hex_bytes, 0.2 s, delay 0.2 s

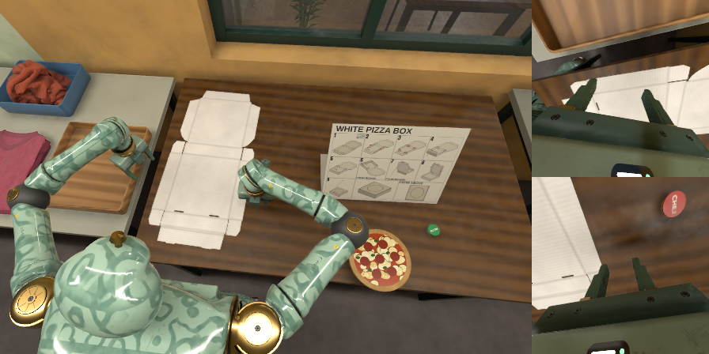R -53 908 336, 0 100 -1, 99 0 -12, 42. L -460 863 456, -1 100 0, 51 1 86, 80. Base. Camera 997, -3 90 43, 100 3 0

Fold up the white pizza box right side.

7EA815809800800800C5C6F29218B181A804BBC586800800800
